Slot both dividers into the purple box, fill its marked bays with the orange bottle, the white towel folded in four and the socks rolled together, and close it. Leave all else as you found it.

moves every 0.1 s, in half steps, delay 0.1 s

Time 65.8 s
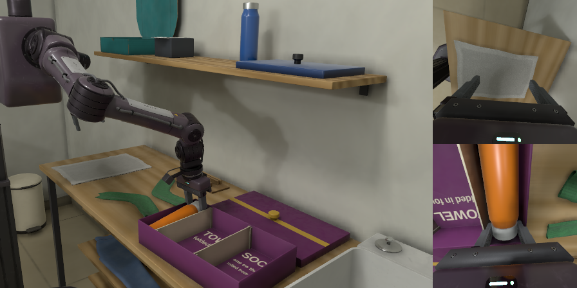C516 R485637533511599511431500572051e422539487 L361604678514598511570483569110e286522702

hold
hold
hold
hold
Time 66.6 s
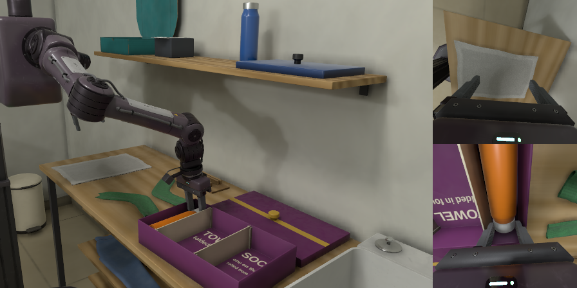C516 R485637533511599511431500572046e422539487 L361604678513598511570483569109e286522702

L497500500500500500460
L497500500500500500460
L497500500500500500460
L497498500500500500472
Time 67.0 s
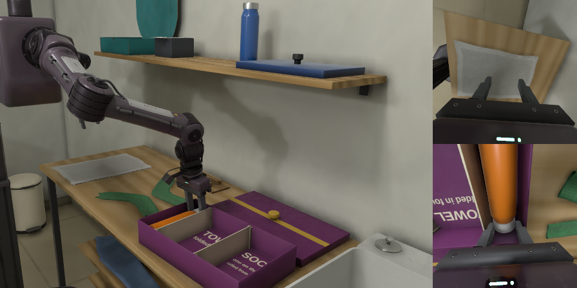C516 R485637533511599511431500572046e422539487 L361604678513598511570483569052e287522702

hold
hold
R497488500
R497470500
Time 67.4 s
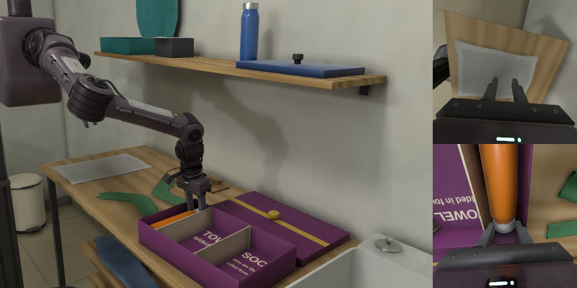C516 R485637533511599511431500572046e422539487 L361603678513599511570483569031e287522702

R495448503498498499500
R491424514498494499500
R485428531498486499500e514458496
R473460555497474500500e522480511 L497498500
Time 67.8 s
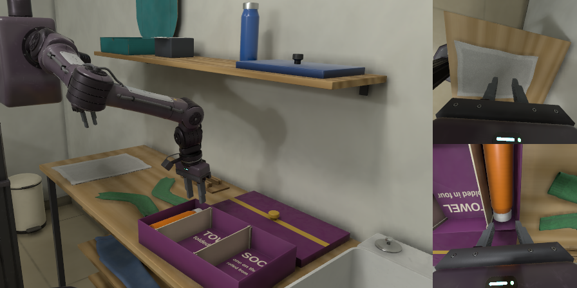C516 R485624536511599510428501570046e422532485 L361603678513599511570483569031e287522702

R464488572496468502500e523512522
R463500583496462502500e520550535
R457506597496456502500e519574547
R455506608496452499500e528564560
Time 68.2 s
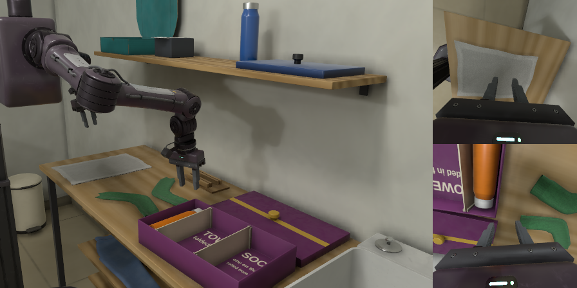C516 R477622552507599510413501549046e426534489 L361603678513599511570483569031e287523702

R454506612496452499500e541542567 L496498499
R454508612496452499500e546530577
R452510611494454501500e547524585 L497498500
R452510611494458501500e547514591 L507506501498500499500
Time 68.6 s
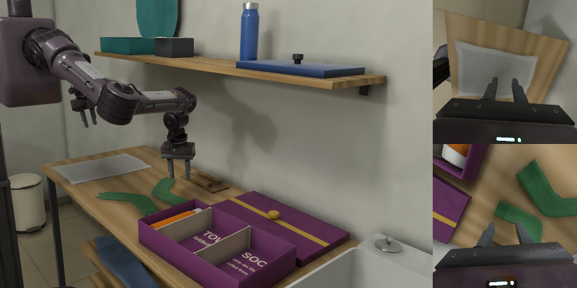C516 R467624577504600508401503514046e434544502 L361603678513599511570483569031e287522702

R452512611496460499500e546506598 L522522502
R453514607496462499500e541498604 L543538507497500497500
R453516607496464502500e536490610 L565552509494504498500
R454516610496466502500e531480619 L583560509494506501500
